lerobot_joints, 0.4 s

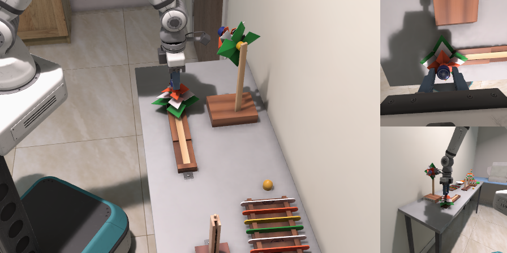R joints 53 35 120 1 25 -2, 332 -366 118, 1 0 -100, -79 -61 0, 36. Torso joints 540. Base. Camera -632 -935 1037, 63 34 -70, 48 -88 0
{"j1.pos": 53.5, "j2.pos": 34.6, "j3.pos": 119.5, "j4.pos": 0.6, "j5.pos": 25.3, "j6.pos": -1.7, "grip.pos": 33, "t1.pos": 540.0, "forward.pos": 0.0, "left.pos": 0.0, "turn_left.pos": 0.0}

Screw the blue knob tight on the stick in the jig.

{"j1.pos": 53.3, "j2.pos": 34.6, "j3.pos": 119.5, "j4.pos": 0.2, "j5.pos": 25.5, "j6.pos": -51.7, "grip.pos": 33, "t1.pos": 540.0, "forward.pos": 0.1, "left.pos": 0.0, "turn_left.pos": 0.0}
